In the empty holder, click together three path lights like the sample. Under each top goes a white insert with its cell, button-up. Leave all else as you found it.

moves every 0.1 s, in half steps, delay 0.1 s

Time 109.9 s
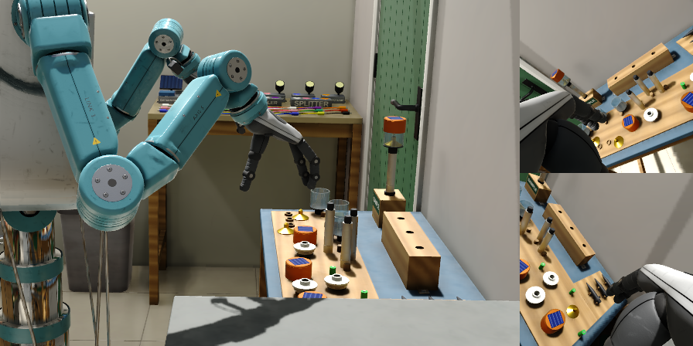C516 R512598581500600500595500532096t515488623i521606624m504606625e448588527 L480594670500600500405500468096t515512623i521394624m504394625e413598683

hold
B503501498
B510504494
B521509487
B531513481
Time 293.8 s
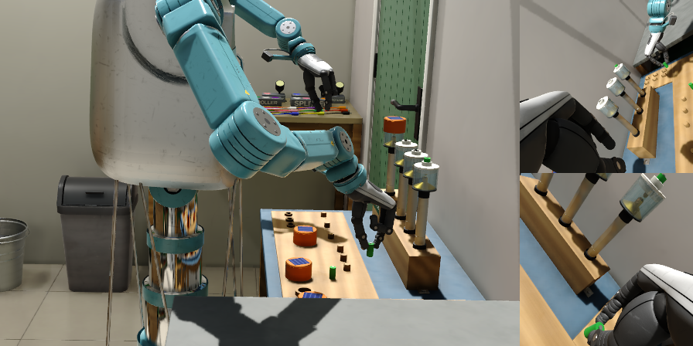C516 R561634616500600500596500528002t515533624i516556626m506544566e500572547 L545591737517597480439526575006t515468624i516438626m506457574e469518798

R525422574500490500500
R525422572502490502500m500501498
R523424572502488502500e565488549
R523424572500488500500e567484555
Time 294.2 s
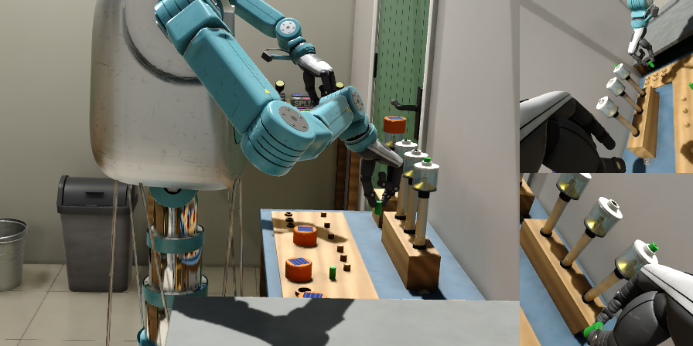C516 R566617631499600500594501535002t515533624i516556626m506544563e512572556 L545591737517597480439526575006t515468624i516438626m506457574e469518798

R525424574500490500500e565482561
R533426574500490500500
R541432573500490500500
R555446571502490500500
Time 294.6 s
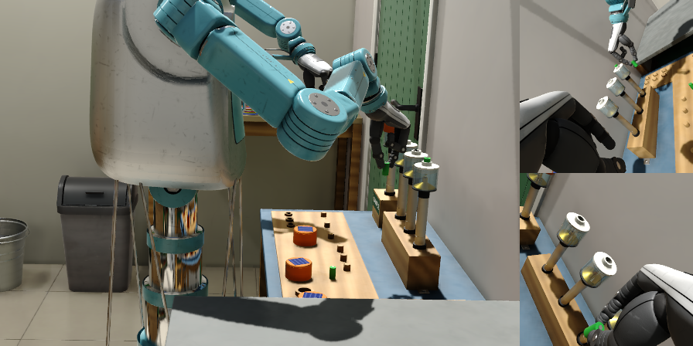C516 R572601647499600500590501543003t515533624i516556626m506545562e526568569 L544591737517597480439526575006t515468624i516438626m506457574e469518798

R567460565502490500500
R567472555500490500500
R559482545500492500500
R540498528502496498500
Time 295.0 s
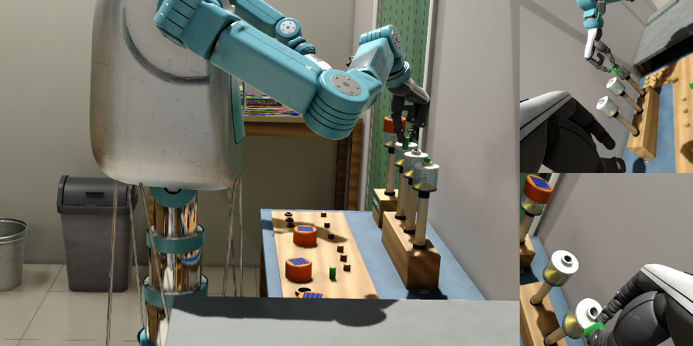C516 R585592661498600500587502549003t515533624i516556626m506545562e536562584 L545591737516597480439526575006t515468624i516438626m506457574e469518798

R520508514502498498500
R506510504
hold
hold
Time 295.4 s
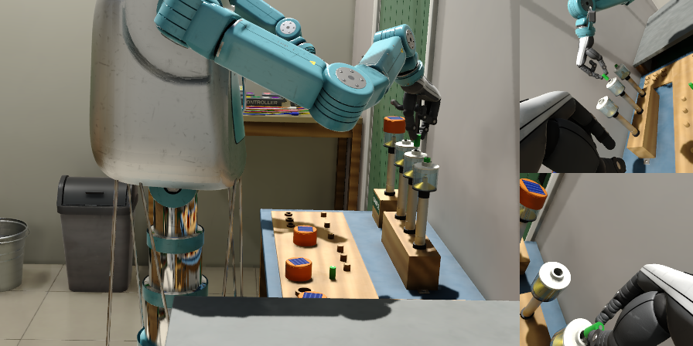C516 R590592665498600501586501551003t515533624i516556626m506545562e538561589 L544591737517597480439526575006t515468624i516438626m506457574e469518798

hold
R500504498500500498500
R498508496500500496500
R498512498
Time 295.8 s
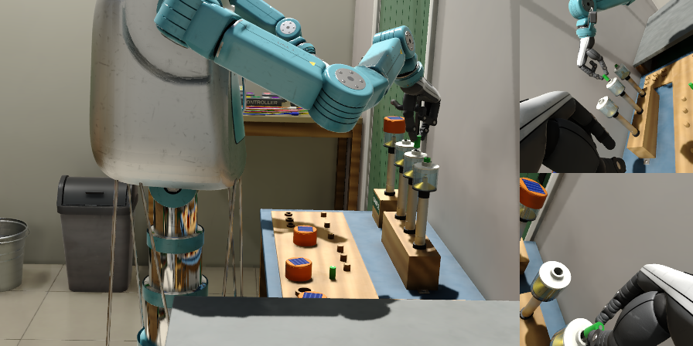C516 R590593665500600501586500551003t515533624i516556626m506545562e538561589 L545591737517597480439526575006t515468624i516438626m506457574e469518798

R500514500
R500516500
R500518500
R500512500
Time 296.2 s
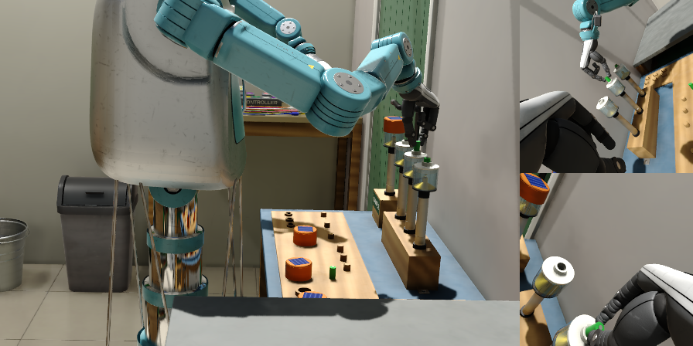C516 R590595665500600501586499552003t515533624i516556626m506545562e537563588 L545591737517597480439526575006t515468624i516438626m506457574e469518798

hold
R500500500
hold
Rt501508498i501493498
R500502500t500503499i500497499
R500504500t500499500i500501500
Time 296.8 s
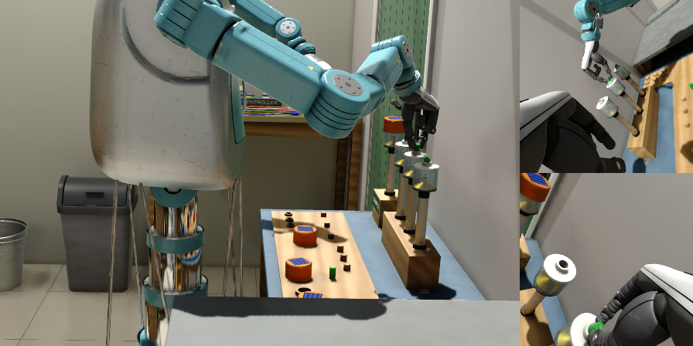C516 R590597665500600501586499551003t515533624i516556626m506545562e536564588 L545591737517597480439526575006t515468624i516438626m506457574e469518798

Rt500498500i500501500
Rt500498500i500502500
Rt500498500i500502500
Rt500495500i499507500m500500502
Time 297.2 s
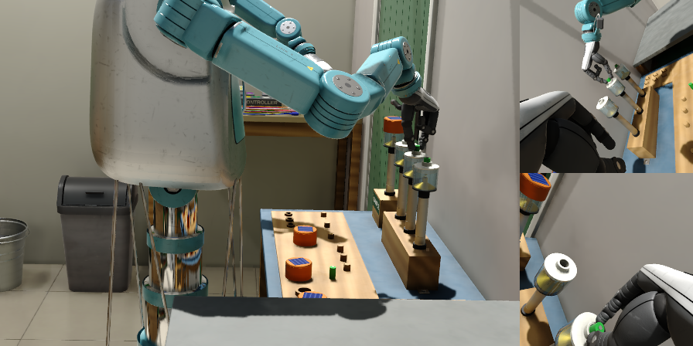C516 R590597665500600501586499551006t515531624i516558626m506545562e536564588 L545591737517597480439526575006t515468624i516438626m506457574e469518798

Rt500496500i499507500
R500492500t500498500m500499507
R500478500t500501500m500497506
R492466496t500501500m500499507
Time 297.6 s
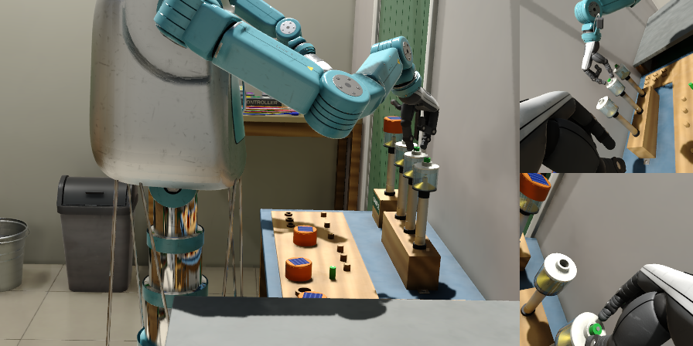C516 R590597665500600501586499551013t515527624i515565626m507545565e536564588 L545591737517597480439526575006t515468624i516438626m506457574e469518798

R472464486m500501504
R448478473500502500500t500497500i500503499m500501504e490496460
R424508461
R411534453i500503500
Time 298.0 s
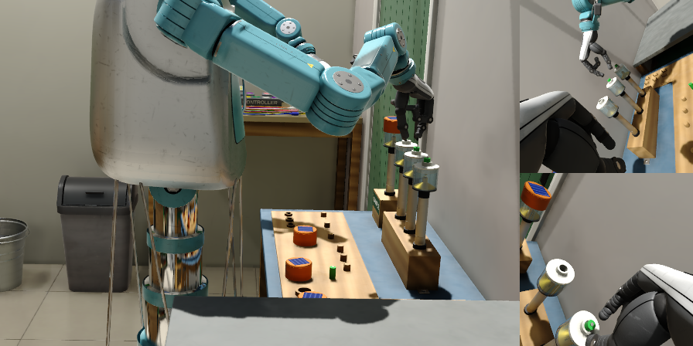C516 R585590662501600501586499551013t515527624i515566626m507544572e536562584 L545591737517597480439526575006t515468624i516438626m506457574e469518798

R405544451498502502500m500500501
R409548453
R415558453500502502500
R423570455500502500500
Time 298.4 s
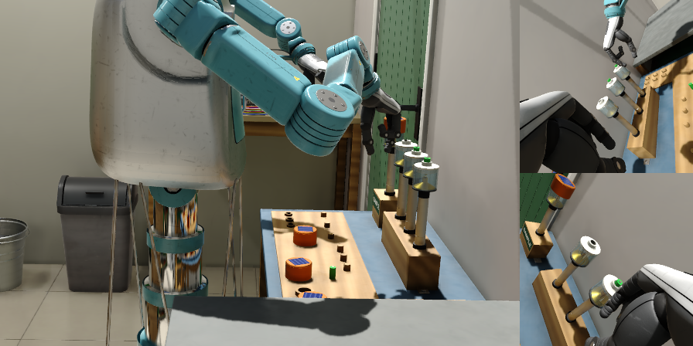C516 R565599652501600500587499550017t515525624i515569626m507544574e526569570 L545591737516597480439526575006t515468624i516438626m506457574e469518798

R435582459498502500500
R448594463498502502500e441524459
R462602468500502502500e444520467
R474606472e446520477
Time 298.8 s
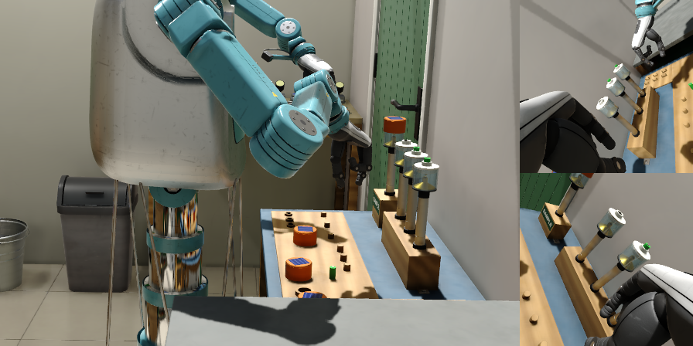C516 R551616643501600500587500548017t515525624i515569626m507544574e512575560 L544591737517597480439526575006t515468624i516438626m506457574e469519798

R478606474500502500500e450522485 L500500500
R482602476e458522493
R486592482500502500500e470520502
R492572490500502500500
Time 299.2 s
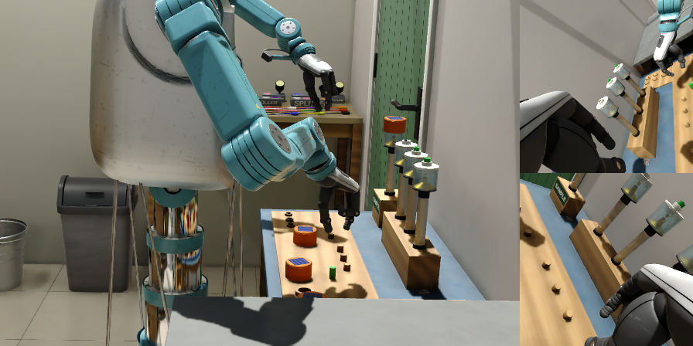C516 R546638637500600500588500547017t515525624i515569626m507544574e502580556 L544591737517597480439526575006t515468624i516438626m506457574e469519798

R496550496
R500530500
hold
hold
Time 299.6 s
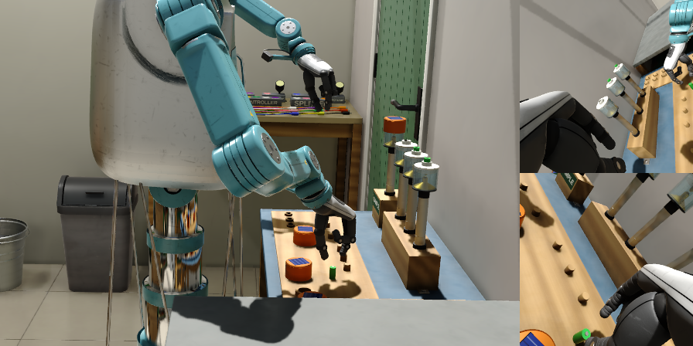C516 R545650636500600500589500547017t515525624i515569626m507544574e499583557 L544591737517597480439526575006t515468624i516438626m506457574e469518798

hold
hold
R500508500
R500516500t500503500i500496500
R500524500t500505500i500494500
